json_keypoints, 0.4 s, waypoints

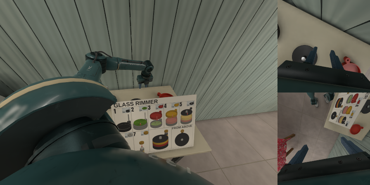R 479 -61 1341, 0 0 -100, 0 100 0, 110. L 501 501 953, 8 27 -96, 94 -35 -2, 43. Base. Head 50 41. Camera 84 64 1417, 49 57 -66, 76 -65 0
{"right": {"points": [478.9, -61.1, 1461.4, 478.8, -125.9, 1341.3, 478.9, 4.1, 1341.6]}, "left": {"points": [490.9, 469.3, 1068.0, 530.4, 490.3, 952.2, 471.1, 512.3, 953.3]}, "base": [0.0, 0.0, 0.000], "head": [0.867, 0.721]}

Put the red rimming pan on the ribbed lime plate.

{"right": {"points": [478.3, -60.6, 1461.9, 478.2, -125.5, 1341.9, 478.2, 4.5, 1341.9]}, "left": {"points": [490.3, 469.4, 1068.2, 530.1, 490.5, 952.5, 470.8, 512.6, 953.4]}, "base": [10.2, -6.7, -0.170]}
